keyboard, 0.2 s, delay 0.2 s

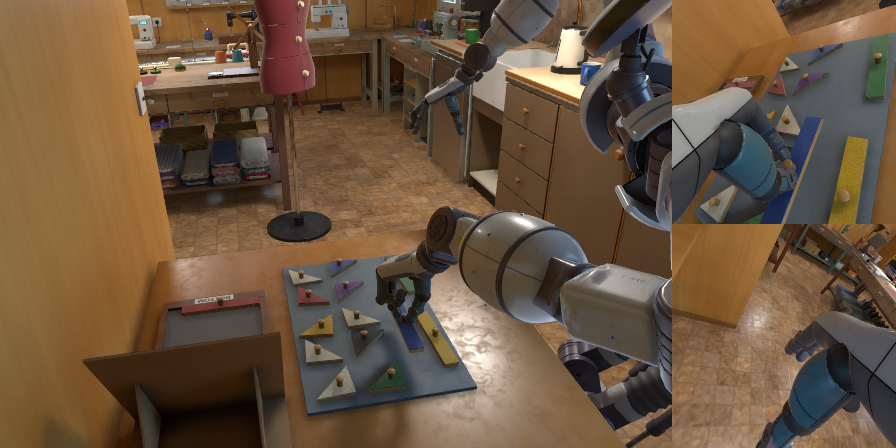R 308 514 1721, 0 100 0, -97 0 25, 119, tips 21 -14 152, 30 130 154, 6 130 155. L 109 654 921, 0 100 1, 82 0 -57, 3, tips 22 -40 153, 25 -72 155, 8 -55 89. Base. Camera 738, -2 44 90, 100 4 0

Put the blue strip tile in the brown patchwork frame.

L> a48 r1 w9 x3
